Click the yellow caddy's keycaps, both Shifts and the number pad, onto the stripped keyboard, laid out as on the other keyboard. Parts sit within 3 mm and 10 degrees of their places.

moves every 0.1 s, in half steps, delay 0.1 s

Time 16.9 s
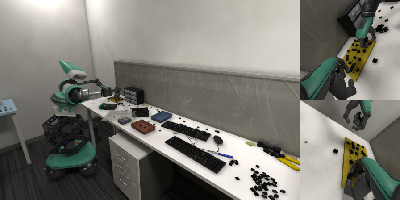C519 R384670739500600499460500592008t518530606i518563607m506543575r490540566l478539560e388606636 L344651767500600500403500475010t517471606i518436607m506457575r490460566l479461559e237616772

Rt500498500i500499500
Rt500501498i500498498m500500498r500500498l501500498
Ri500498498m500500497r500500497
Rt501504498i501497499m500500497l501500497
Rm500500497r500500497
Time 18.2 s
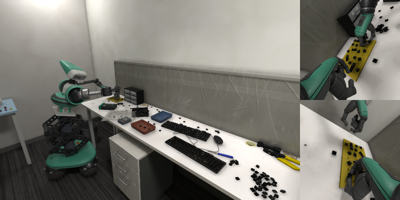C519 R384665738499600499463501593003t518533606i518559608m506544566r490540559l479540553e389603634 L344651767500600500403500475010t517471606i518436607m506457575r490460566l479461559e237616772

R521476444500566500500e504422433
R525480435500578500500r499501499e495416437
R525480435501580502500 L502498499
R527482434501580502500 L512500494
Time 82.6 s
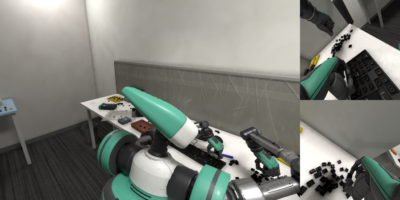C519 R645650401500600499566499425004t518533606i518558607m507545565r490542557l478541552e622589337 L602665452501600505431497572004t517467607i519441607m507456565r490457557l478459552e507624452

L498512501
L500506500
Lt501497498i500504499
hold
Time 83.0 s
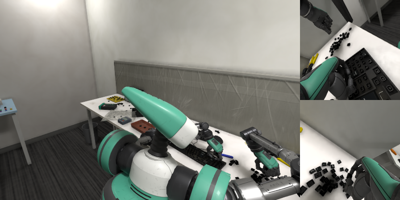C519 R645650401500600499566499425004t518533606i518558607m507545565r490542557l478541552e622589337 L602667452500600506430496572004t517467607i519441607m507456565r490457557l478459552e507625452

hold
hold
Li500503499
Lt500499500i500501500
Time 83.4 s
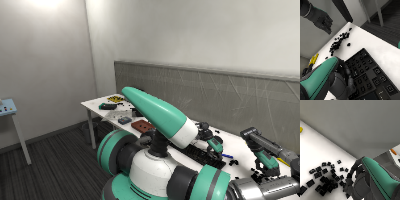C519 R645650401500600499566499425004t518533606i518558607m507545565r490542557l478541552e622589337 L602667452500600506430496572003t518467606i518441608m507456565r490457557l478459552e507625452

Lt500501500i500499500
Lt500502500i500499500
Lt500502500i500498500
Lt500503500i500497500
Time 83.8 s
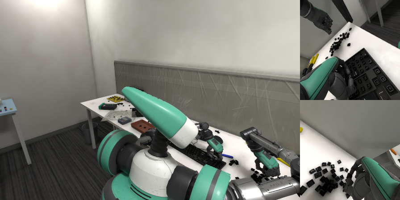C519 R645650401500600499566499425004t518533606i518558607m507545565r490542557l478541552e622589337 L602667452500600506430496572005t518468607i518440608m507456565r490457557l478459552e507625452

Lt500503500i500496500
Lt500502500i499497500
Li499498500
Rt499502499 Lt500499500i499498500
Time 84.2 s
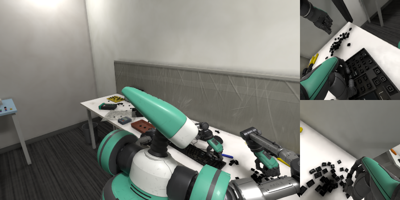C519 R645650401500600499566499425004t518533606i518558607m507545565r490542557l478541552e622589337 L602667452500600506430496572010t518471607i518437608m507456565r490457557l478459552e507625452

hold
Li500499500
hold
L500498500
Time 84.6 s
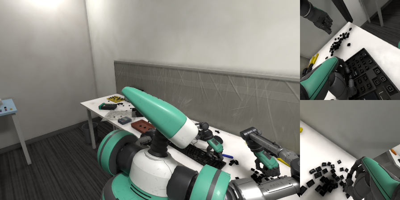C519 R645650401500600499566499425004t517533607i518558607m507545565r490542557l478541552e622589337 L602667452500600506430496572010t518471607i518435608m507456565r490457557l478459552e507625452

L501488497497500499500i500501500
L503478496494500496500i499500500m500500502r500501501l500500501
L508480489484502490500i500501500m500501505r500502503l500500503
L511492483477502485500t499500500i500499500m500500506r500502504l500501503
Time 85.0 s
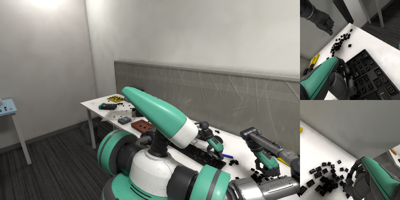C519 R646650401500600499566499425004t517533607i518558607m507545565r490542557l478541552e622589337 L602665452501600504430498572010t518471607i518436608m507456565r490458557l478459552e507624452

L509504487479500486500i500499500m500500506r500501506
L505510493489500492500i500499500m500500505l500500502
L503516496495500496500i500501500r500500504l500500502
L501522497i500501500
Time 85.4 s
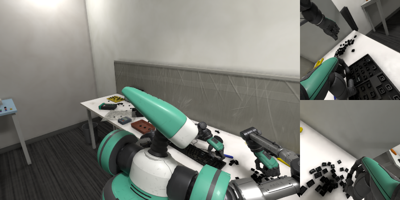C519 R645650401500600499566499425004t517533607i518558607m507545565r490542557l478541552e622589337 L604665449509599491431513572010t518470607i518435608m507456572r490460563l478460556e506628451

L498532501r500500502l501500502
L499540503
L498538501499500503500t501503503
Lt501505505l500501501e498506501
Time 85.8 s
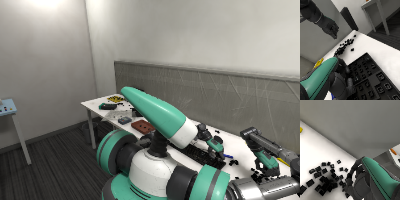C519 R645649401500600500566499425004t517533607i518558607m507545565r490542557l478541552e622589337 L604667449511599491432514571006t517467603i518435608m507457574r490460566l478460558e506630451

R505504502501500502500 Lt501506506
R504502503 L501534502t502506507
Lt502507507
Lt502508508
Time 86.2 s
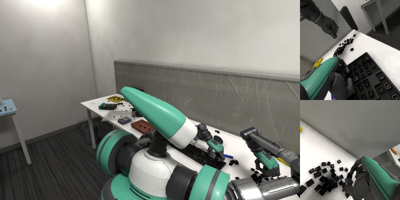C519 R645650401500600500566500425004t517533607i518558607m507545565r490542557l478541552e622589337 L604667449510599491431513572006t517467602i518435608m507457574r490460566l478461559e506628451

L500532500t501509508
L500520500t501510509
L498502501
L493474504498498501500t502510508
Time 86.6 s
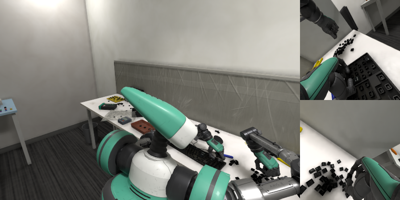C519 R645650401500600500566500425004t517533607i518558607m507545565r490542557l478541552e622589337 L604667449510599491431513572007t517468604i518435608m507457574r490460566l478461559e506628451

R499500503 L482450509498492501500t502510506
R488498511 L453444522502472504500
R474500524 L420458532504450507500t499496497
R451504550500502500500e491488552 L396472542504436512500t499493495l501500501
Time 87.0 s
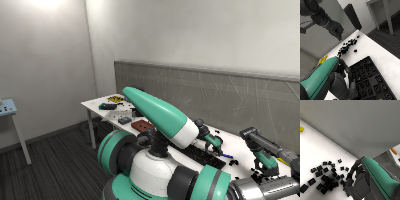C519 R644650403500600500566500425004t517533607i518558607m507545565r490542557l478541552e622589337 L598658452508599494422510561018t519479612i518435608m507457574r490460566l478461559e500627456

R430508574e482486579 L387476547505432513500t499493495
R414512591500502500500e469480601 L384478550504430512500
R408520597500504500500e459488609 L382482551501428511500
R406526597e447494612 L381486552499426507500e377478509
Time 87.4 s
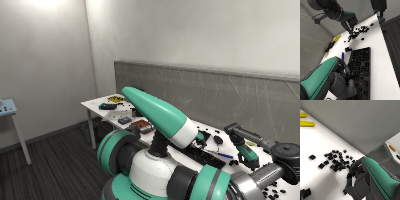C519 R629652419500600500564500424004t517533607i518558607m507545565r490542557l478541552e618586353 L574653463502600500401502516010t518471607i518435608m507457574r490460566l479461560e472627467

R408532597e442506606 L382488551500428504500
R413536589505502502500e443518594 L391490547499434503500
R421542579508504503500e449528576 L406496541498442501500
R444536558510502502500 L435496531498458501500
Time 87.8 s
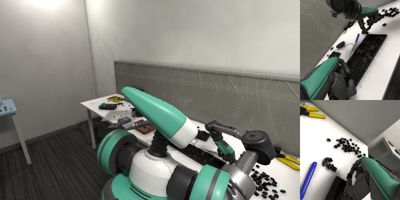C519 R610659438500600501563501422004t517533607i518558607m507545565r490542557l478541552e607587375 L550650473501600500406501466010t518471607i518435608m507457574r490460566l479461560e447623467

R467528532510500502500 L458498519499474503500
R487516514 L480498508501486502500
hold
hold
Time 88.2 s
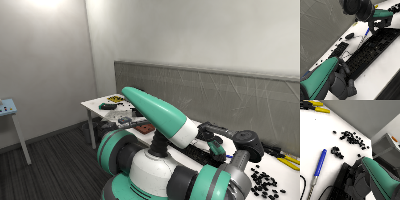C519 R604664445499600506562505422004t517533607i518558607m507545565r490542557l478541552e601591382 L542650477501600501414501450010t518471607i518435608m507457574r490460566l479461560e438621465

R500498500502500499500
hold
hold
R501508502502500504500
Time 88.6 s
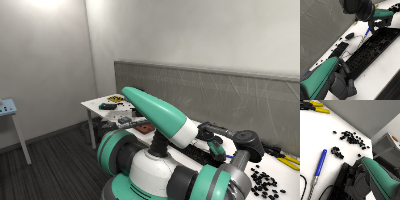C519 R604664445499600507562506422004t517533607i518558607m507545565r490542557l478541552e602591382 L542650477500600501413501450010t518471607i518435608m507457574r490460566l479461560e438621465

R500516504503500505500
R499518503
R498514501501500502500
R497508499
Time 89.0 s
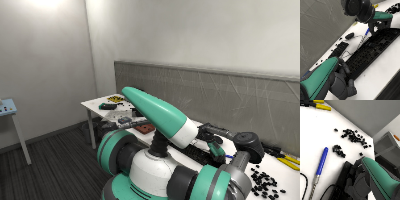C519 R604667446497600508562508422004t517533607i518558607m507545565r490542557l478541552e602593382 L542650477500600501413501450010t518471607i518435608m507457574r490460566l479461560e438621465

hold
R500504500
hold
R500502500
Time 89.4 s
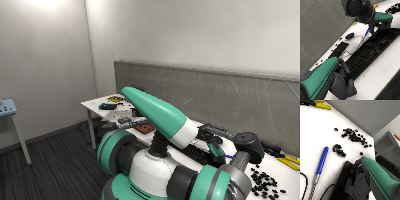C519 R603667446497600508562509422003t517533606i518559607m507545565r490542557l478541552e602593382 L542650477500600501413501450010t518471607i518435608m507457574r490460566l479461560e438621465

R500500500
R498494501
R498492501
hold
R498500501 L500498500
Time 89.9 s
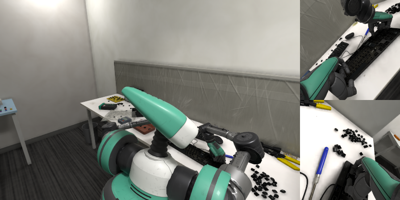C519 R603667446497600508562509422004t517533606i518559607m507545565r490542557l478541552e602593382 L542650477500600501413501450010t518471607i518435608m507457574r490460566l479461560e438621465

R499506498
R499508498
hold
hold
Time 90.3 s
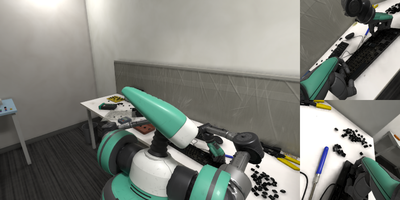C519 R603667446497600508562509422003t517533606i518559607m507545565r490542557l478541552e602593382 L542650477500600501413501450010t518471607i518435608m507457574r490460566l479461560e438621465

R500502500i500497499
Rt500501500i500499500
Rt500499500i500501500
hold
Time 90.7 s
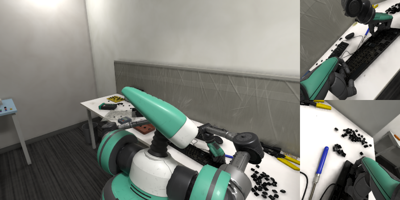C519 R603667446497600508562509422004t517533606i518559608m507545565r490542557l478541552e602593382 L542650477500600501413501450010t518471607i518435608m507457574r490460566l479461560e438621465

Rt500497500i500501499
Rt500497501i500502500
Rt500496502i500503500
Rt500496501
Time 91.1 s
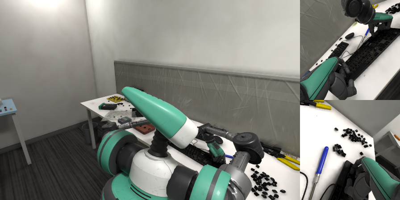C519 R603667446497600508562509422006t517532605i518561607m507545565r490542557l478541552e602593382 L542650477500600501413501450010t518471607i518435608m507457574r490460566l479461560e438621465

Rt500496501
hold
Rt500497501
hold
Ri499500500
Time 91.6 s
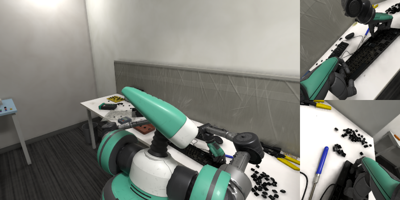C519 R603667446497600508562509422011t517528605i518563607m507545565r490542557l478541552e602593382 L542650477500600501413501450010t518471607i518435608m507457574r490460566l479461560e438621465

Rt500496502i499504500m500500501r500499501l500499501
R500494500t500489502i498511500m500499505r500500503l501498503
R501484497t499486501i498514500m500499507r500500504
R507484492494500496500t498486500m500499507r500499503l501499505
R512490485487500493500t499497499i499504500r500500502
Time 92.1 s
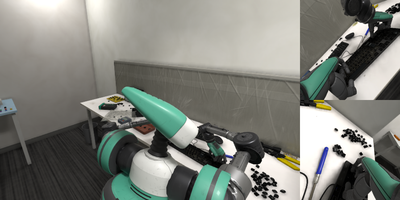C519 R603666446497600508562509422024t517519607i517573608m507544569r490542560l479540554e602593382 L542650477500600501413501450010t518471607i518435608m507457574r490460566l479461560e438621465

R514496479485500492500t500502499m500500503r500500502l500500504
R516498478485500492500i500499500r500500502l500500502
R514504484487500493500t500502499r500500502l500500502
R508510489t500501500r500500502
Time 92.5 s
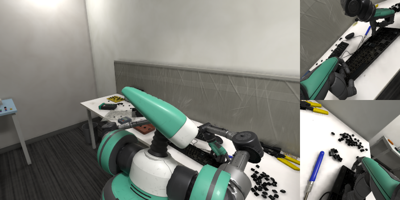C519 R606665442501600500562499422029t516516607i516577608m507543574r490542563l479539558e601592383 L542650477500600501413501450010t518471607i518435608m507457574r490460566l479461560e438621465

R502516495r500500502e497502504
R501522497499500498500
R500530500r500499501
R502542499
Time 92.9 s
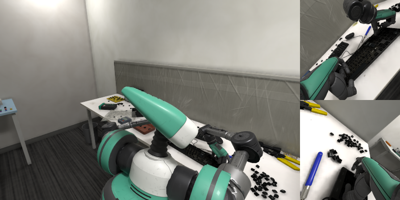C519 R608667440504600496562495422027t516518606i516576608m507543574r490541565l478539560e601593383 L542650477500600501413501450010t518471607i518435608m507457574r490460566l479461560e438621465

R502544499
Rt501497501
Rt502496502
Rt502495502
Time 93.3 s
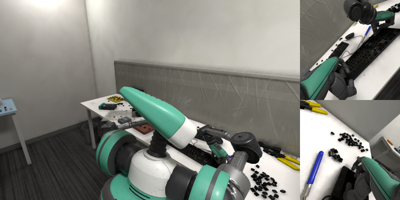C519 R607667441503600499562497422024t515521605i516576608m507543574r490540566l479539560e601594383 L541650476501600501413501450010t518471607i518435608m507457574r490460566l479461560e438621464

Rt502497502i500498500
R504528494t503504502i501493500 L505500504498492501500
R504510494t502508501i501489500 L503502505498478501500
R504478494492498497500t501503501i501496499m500500499l500500499 L501500506498460501500
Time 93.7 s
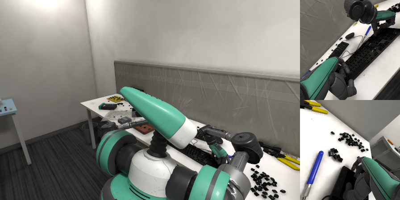C519 R607667441503600499562498422024t515521605i516575608m507543574r490540566l479539560e602594383 L542650476501600501414501449010t518471607i518435608m507457574r490460566l479461560e438621465

R500442491496492497500t502512498i502491496m500500497r500500497l500500497e501462488 L496498506501448502500
R490418476503472501500t502518494i503485492l501500497e518436457 L495496503503450501500
R479418459505450506500t502520491i503482491m500500497r500500497e534430431 L494496501502462499500
R479444459505446504500t500492502i499504504m500500503r500500503l500500502 L496500500500478500500
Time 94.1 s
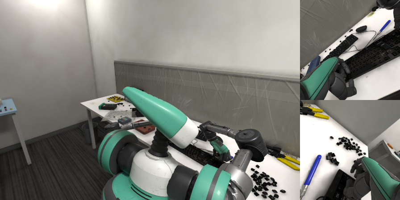C519 R607658439502600498569497428005t518532604i519562604m507543572r490540564l478539557e604586378 L541650478500600500436500424010t518471607i518435608m507457574r490460566l479461560e442622466

R485472470501458502500t500489505i498510507r500500503l500500503
R493490486500476500500t499490504m500500502r500500502l500500502
R497498495t499498501m500500501r500500501
Rt500500501
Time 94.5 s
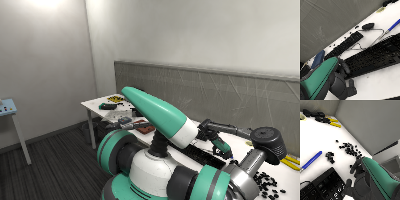C519 R603650432500600500587500451008t518530605i518563607m507543574r490540566l479539559e609579367 L541650478501600500443501418010t518471607i518435608m507457574r490460566l479461560e444622466

hold
hold
B500502500
B501507499
B502513499
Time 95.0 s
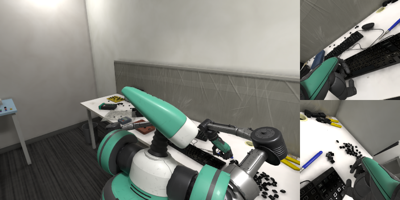C519 R603650432500600501588500452009t518530606i518565607m507543575r490540566l479539559e609579367 L541650478500600500443500418010t518471607i518435608m507457574r490460566l479461560e443622466

B502518498
B503523498
B504529497
B504535497
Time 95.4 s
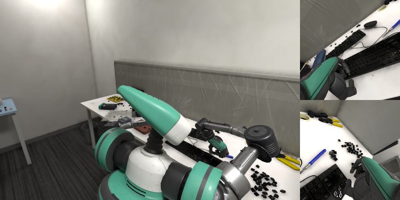C519 R599650435500600500588500452009t518530606i518565607m507543575r490540566l479539559e604579372 L537650482500600500443500418010t518471607i518435608m507457574r490460566l479461560e439622471

B504539496
B505544496
B507549495
B507553494
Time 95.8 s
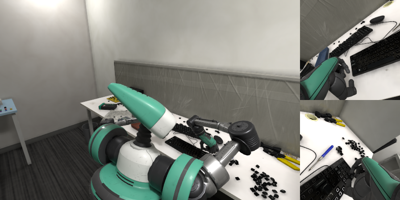C519 R588650446500600501587500451009t518530606i518565607m507543575r490540566l479539559e592579382 L526650493500600500442500419010t518471607i518435608m507457574r490460566l479461560e428622483

B507557494
B507560494
B508564494
B509567493
